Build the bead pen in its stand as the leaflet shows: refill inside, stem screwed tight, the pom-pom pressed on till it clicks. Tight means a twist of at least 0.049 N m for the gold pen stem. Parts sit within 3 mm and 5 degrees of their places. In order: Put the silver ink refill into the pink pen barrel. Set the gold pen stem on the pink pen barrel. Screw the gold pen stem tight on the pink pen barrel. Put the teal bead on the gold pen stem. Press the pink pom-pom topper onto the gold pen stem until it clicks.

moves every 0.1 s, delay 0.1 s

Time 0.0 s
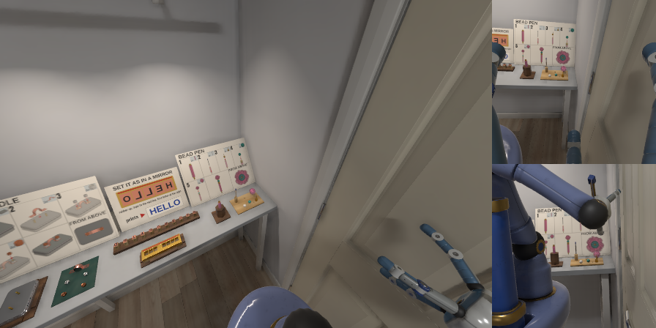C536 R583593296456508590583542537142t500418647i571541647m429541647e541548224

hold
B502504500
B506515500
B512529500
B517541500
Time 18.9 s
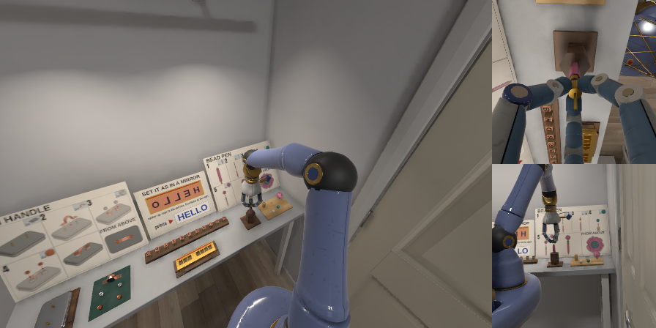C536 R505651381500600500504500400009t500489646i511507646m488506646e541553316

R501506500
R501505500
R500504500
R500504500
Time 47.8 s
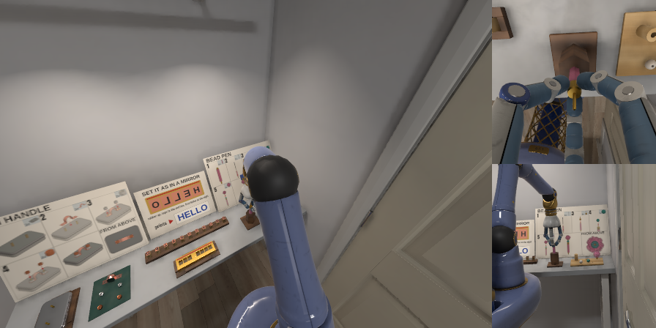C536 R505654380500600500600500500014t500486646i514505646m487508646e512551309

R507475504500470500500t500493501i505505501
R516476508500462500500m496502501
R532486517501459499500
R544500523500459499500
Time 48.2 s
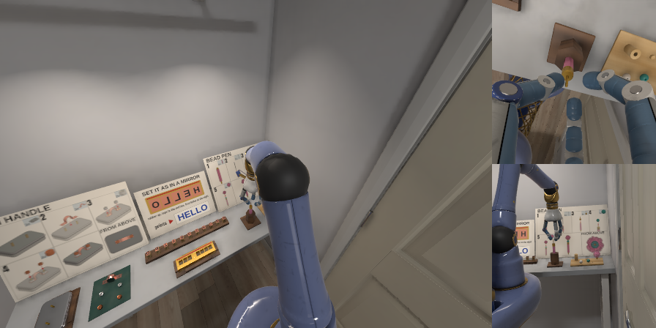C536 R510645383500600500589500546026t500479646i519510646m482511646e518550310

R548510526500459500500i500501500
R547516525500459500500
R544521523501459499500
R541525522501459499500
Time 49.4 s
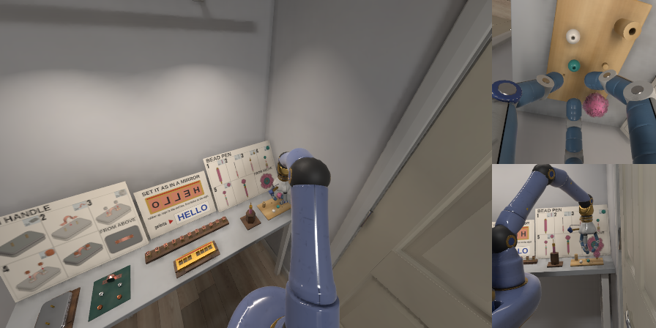C536 R544666401500600500474500597027t500478646i519511647m481511646e537565329

R497515498
R497522498
R499525499
R500522500
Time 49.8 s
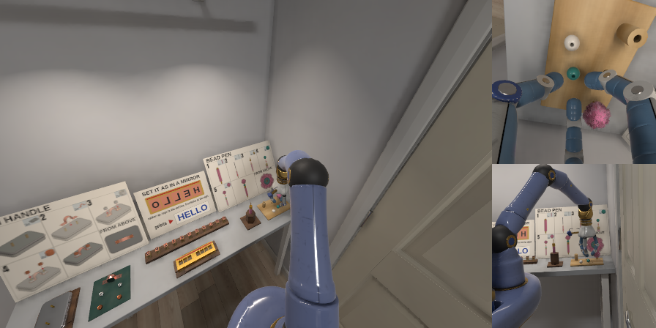C536 R543671401500600500475500597027t500478646i519511647m481511646e537567331

R500514500
hold
R500501500
hold
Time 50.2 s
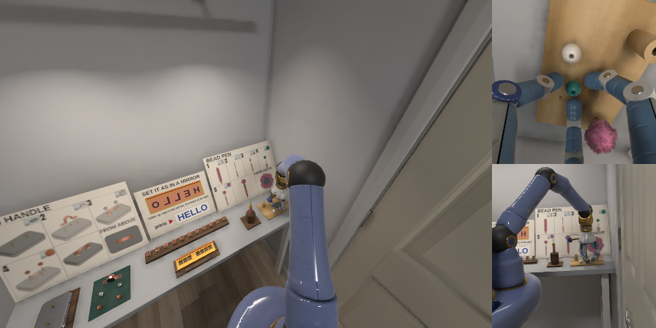C536 R543678401500600500475500597027t500478646i519511647m481511646e537570333

hold
R500500499t500502500i498499500m502499500
Rt500505500i496498500m504498500
Ri496498500
Rt500505500i496498500m504498500
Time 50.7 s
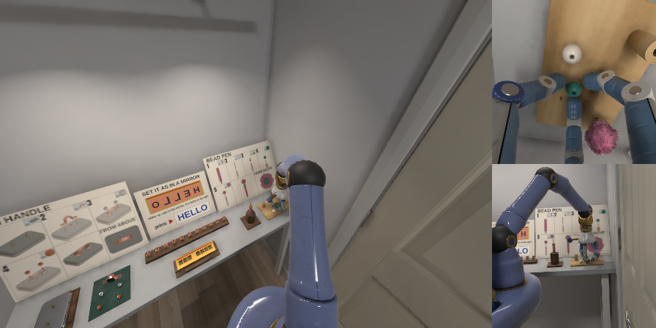C536 R543678401500600500475500597020t500483646i516509647m484509646e537570333

Rt500505500i496498500m504498500
Ri496498500m504498500
Rt500501499i498499499m502499499
R501499500t500504497i494496496m506496496
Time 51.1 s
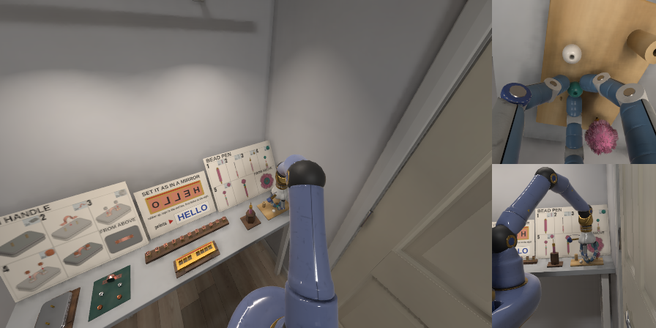C536 R543678401500600500475500597014t500486647i513508647m486508647e537570333

R501494500t500507496i490494494m510494494
R500487499t500508496i490494494
R499477499t500507497
R497468498
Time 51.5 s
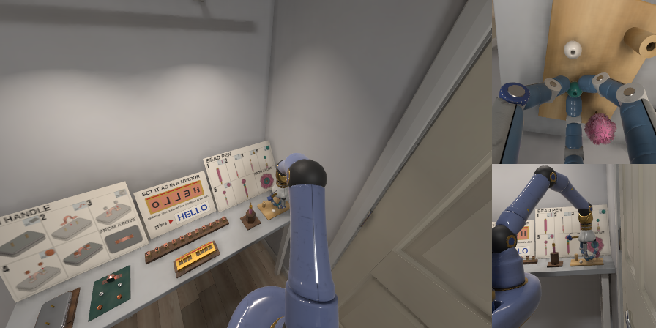C536 R543674400500600500475500597012t500486646i512507646m487507646e537568332

R492460496i491495495
R486456493
R479457489
R473460485
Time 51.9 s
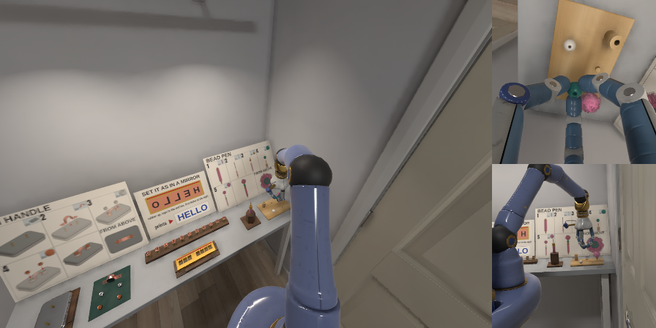C536 R539657398501600500475500597012t500487646i512507646m487507646e535561325

R467467483
R461473481
R457481479
R458488478
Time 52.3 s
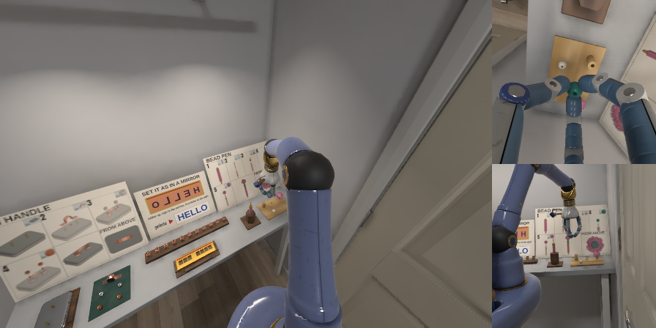C536 R524644391501600501475500597012t500487646i512507646m487507646e530552315

R461494480499500501500
R466498483
R474501487
R482502491
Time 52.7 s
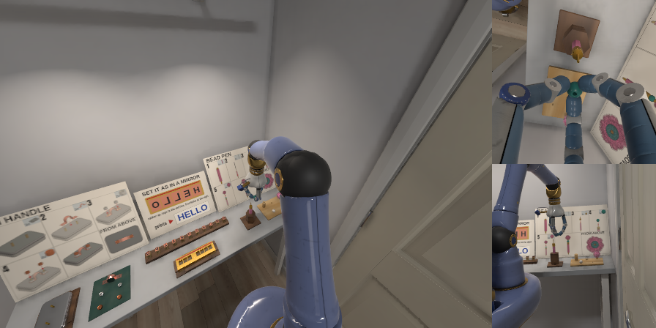C536 R507642382500600500475500597012t500487646i512507646m487507646e524548308

R492502495
hold
R500499500
hold
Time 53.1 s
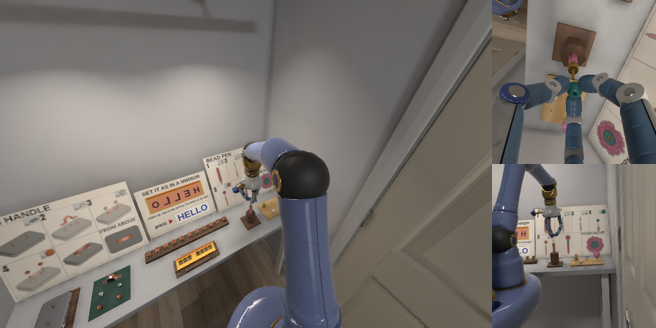C536 R505642381500600500475500597012t500487646i512507646m487507646e523548308

R500500500
R500502499
R500503498
R500504498
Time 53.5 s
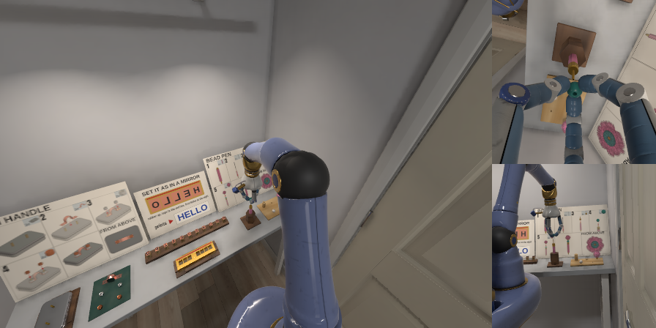C536 R505643381500600500475500597012t500487646i512507646m487507646e523548308

R500504500
R500505500
R500506500
R500506500
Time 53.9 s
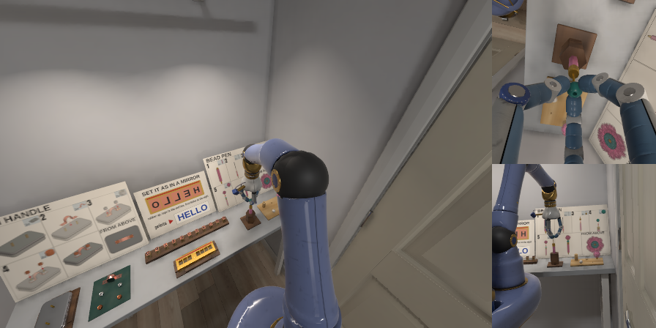C536 R505645381500600500475500597012t500487646i512507646m487507646e523548308

R500505500
R500505500
R500505500
R500505500
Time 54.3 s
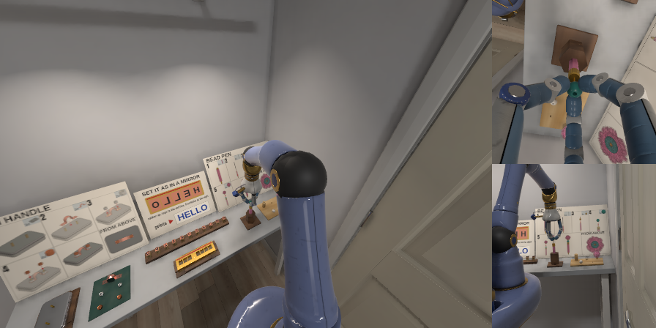C536 R505647381500600500475500597012t500487646i512507646m487507646e523549309

R500505500
R500506500
R500506500
R500505500
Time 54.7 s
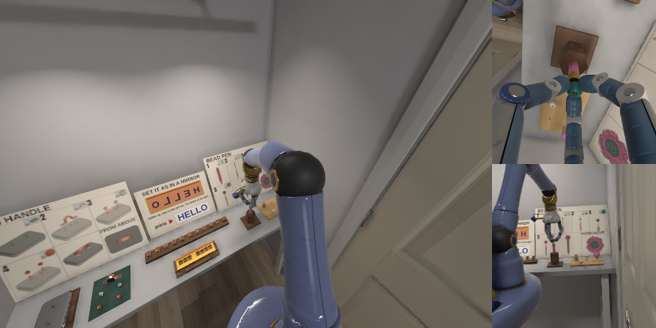C536 R505650381500600500475500597012t500487646i512507646m487507646e523549310

R500503500
hold
hold
hold
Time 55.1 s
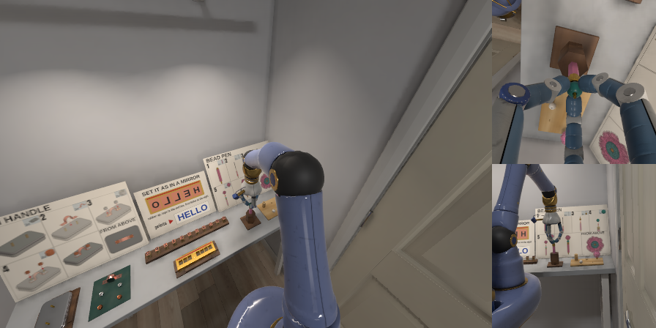C536 R505651381500600500475500597012t500486646i512507646m487507646e522549310

R500500500500499500500t500504499i495498498m505497498
Rt500499500i499500500m501500500
R500499500500499500500i501500500m499501500
R500498500500499500500t500498500i501501500m499501500
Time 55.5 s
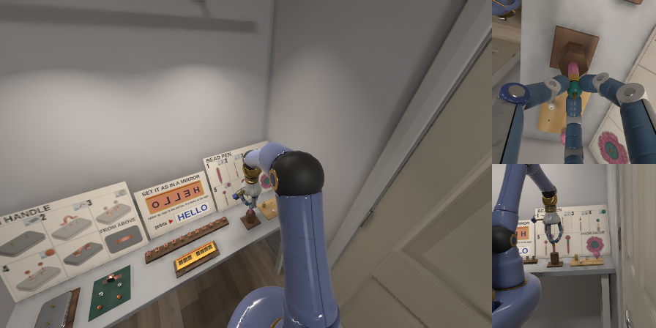C536 R505651381500600500474500597014t500485646i513507646m487507646e522549310

R501493500500500500500i502501499m498501499
R502488500t500497500i502501500m498501500
R509484505504496499500t500491500i507504500m492504500
R518485511507490499500t500486500i512507501m488507501
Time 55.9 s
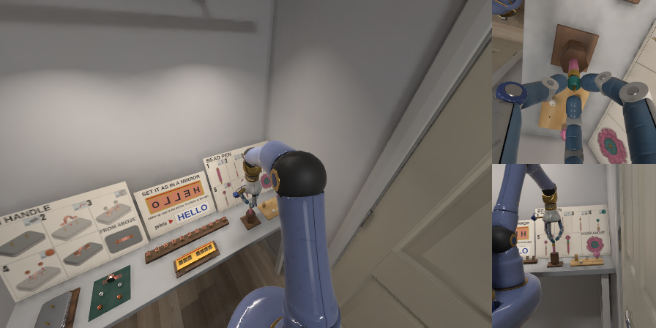C536 R506647381500600500473500596019t500482646i515508646m484509646e523549309

R529492517509488498500
R537501522509487498500
R540507524509487497500
R540511524509487496500i501501500
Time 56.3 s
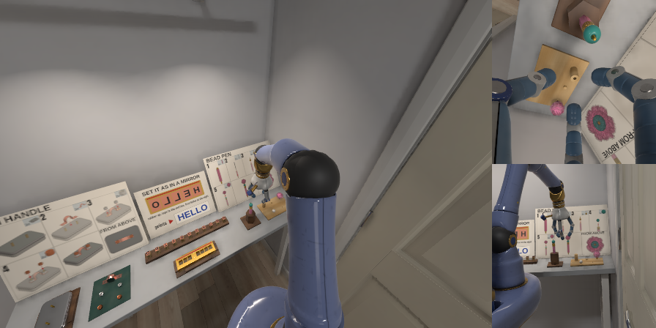C536 R519645389501599513456489589045t500470646i526515647m474515647e527547307

R539514525510487496500
R537517525510488496500
R536520525510488495500
R533522525509488495500
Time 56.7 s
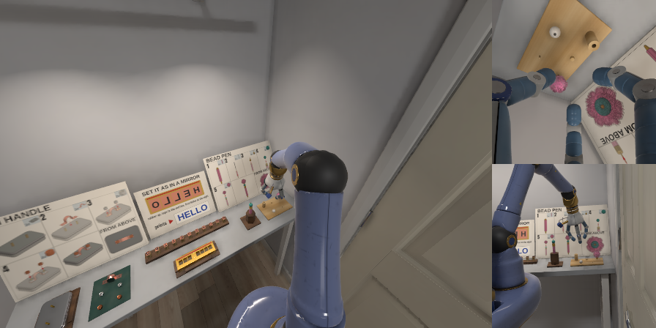C536 R535652400503597526439481577046t500469646i527515647m473515647e533550312

R528523522509488495500
R522524519510488494500
R512521514510488494500
R506516510509489494500
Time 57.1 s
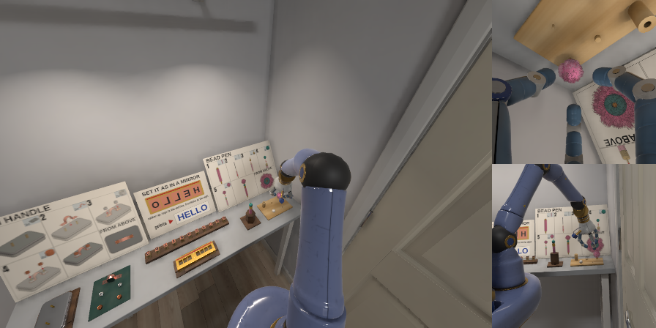C536 R546662410504592539425477562046t500469646i527515647m473515647e540555318

R502509505505493496500
hold
hold
hold
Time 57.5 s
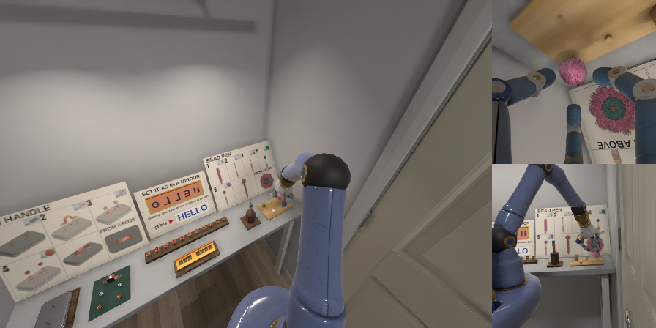C536 R547665412504589545419477553046t500469646i527515647m473515647e541557320

R500505502
R500510504
R500515507
R500517509501500500500
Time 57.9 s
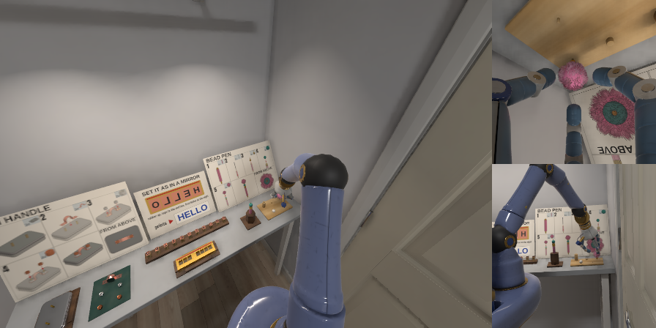C536 R547668413504589544419477554046t500469646i527515647m473515647e541558322

R501515507
R501510505
hold
hold
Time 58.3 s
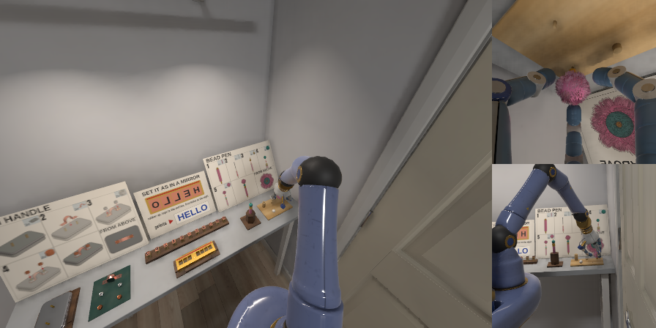C536 R547673416504589545419477553046t500469646i527515647m473515647e542563326

R500500500
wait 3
Rt500505500i495497500m505497500
R501500500t500510500i491495500m510495500
Rt500502500i496498499m504498499
